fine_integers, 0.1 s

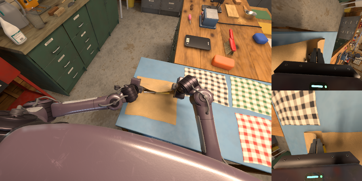R 528 -128 931, 43 -1 -90, -90 1 -43, 3. L 507 113 931, 74 -1 -68, 68 -1 74, 2. Base. Camera 120 19 1518, 50 14 -86, 27 -96 0
52828,-12833,93137,-19632,19962,-4526,281,50651,11262,93109,17443,17167,7521,193,0,0,0

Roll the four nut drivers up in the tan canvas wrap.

52251,-12961,93220,-19091,19411,-5337,0,49443,11253,93253,17488,17232,7422,0,-3,-1,1
